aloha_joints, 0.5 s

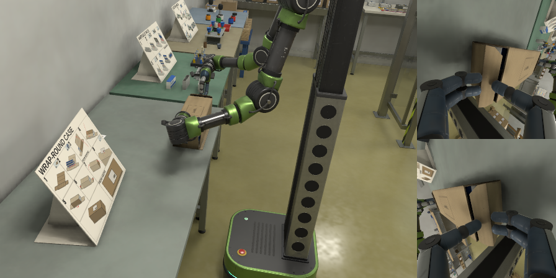R joints 27 8 69 78 -112 73, 460 -199 102, 3 70 -71, -3 -71 -70, 15, tips 0 -16 130, 12 15 131, -12 15 130. L joints 28 7 70 79 -112 73, 456 202 102, 4 -70 -71, 5 -71 70, 15, tips 0 17 129, 12 -15 130, -12 -15 130. Torso joints 803. Base. Camera 163 1673 908, 11 -87 -49, -98 -16 6
[0.480, 0.123, 1.216, 1.372, -1.953, 1.282, 0.12, 0.000, 0.017, 0.129, 0.012, -0.015, 0.130, -0.012, -0.015, 0.130, 0.464, 0.138, 1.197, 1.367, -1.956, 1.275, 0.12, 0.000, -0.016, 0.130, 0.012, 0.015, 0.131, -0.012, 0.015, 0.130, 0.803, 0.000, 0.000, 0.000]

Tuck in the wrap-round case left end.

[0.451, 0.116, 1.193, 1.378, -1.921, 1.261, 0.12, 0.000, 0.017, 0.130, 0.012, -0.016, 0.130, -0.012, -0.015, 0.130, 0.434, 0.130, 1.181, 1.372, -1.922, 1.256, 0.12, 0.000, -0.017, 0.130, 0.012, 0.016, 0.131, -0.012, 0.016, 0.130, 0.803, 0.000, 0.000, 0.000]
